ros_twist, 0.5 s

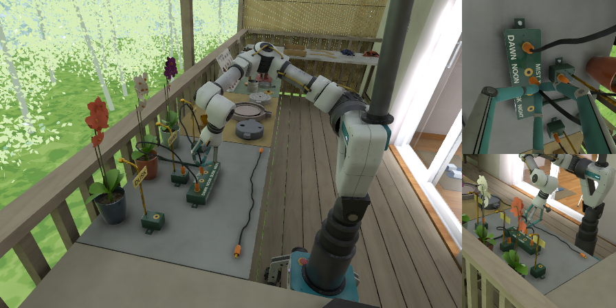R 591 -45 136, 31 -18 -93, 78 -50 36, 2, tips 0 -7 198, 8 2 201, -7 2 201. Base. Camera 318 805 757, 15 -83 -54, -98 -20 4

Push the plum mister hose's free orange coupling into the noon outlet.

twist: {linear: {x: 0.001, y: 0.005, z: -0.022}, angular: {x: 0.00, y: 0.00, z: 0.00}}
gripper: {position: 0.001}
thumb: {thumb_x: 0.000, thumb_y: 0.002, thumb_z: 0.000}
index: {index_x: 0.000, index_y: 0.000, index_z: 0.000}
middle: {middle_x: 0.000, middle_y: 0.000, middle_z: 0.000}
cmd_vel: {linear: {x: 0.000, y: 0.000}, angular: {z: 0.000}}
